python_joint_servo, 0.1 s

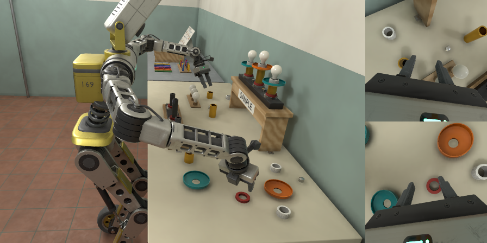R joints 85 80 -100 82 -62 57 -58, 469 -445 50, 33 39 -86, 74 -67 -1, 61. L joints 96 72 -105 77 -63 58 -47, 525 422 103, 39 -37 -84, -68 -73 1, 51. Torso joints 378. Base. Camera 153 -1155 618, 13 89 -43, 99 -12 7
right.servo_j([1.491, 1.397, -1.750, 1.423, -1.076, 0.987, -1.011])
right.gripper.move(0.061)
left.servo_j([1.681, 1.265, -1.830, 1.348, -1.094, 1.009, -0.818])
left.gripper.move(0.051)
torso.move(0.378)
base.move(0.000, 0.000, 0.000)

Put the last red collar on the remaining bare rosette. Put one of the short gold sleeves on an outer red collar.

right.servo_j([1.460, 1.371, -1.758, 1.357, -1.060, 0.944, -1.019])
left.servo_j([1.640, 1.183, -1.866, 1.156, -1.072, 0.944, -0.780])
torso.move(0.377)
